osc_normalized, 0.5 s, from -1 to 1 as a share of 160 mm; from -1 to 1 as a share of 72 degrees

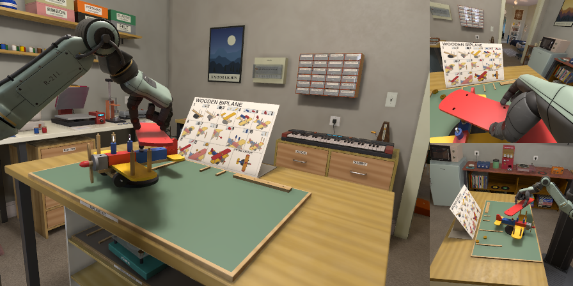R 250 -397 209, 45 -2 -89, -9 -99 -3, 32, tips 20 22 149, 19 91 150, 8 54 76, -14 51 68. Base. Camera -495 -254 332, 89 -40 -22, -40 -91 5

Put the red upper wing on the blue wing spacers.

[0.465, 0.339, 0.033, -0.024, -0.015, 0.250, 0.71, 0.000, 0.000, 0.000, 0.000, 0.000, 0.000, 0.000, 0.000, 0.000, 0.000, 0.000, 0.000, 0.000, 0.000, 0.000]
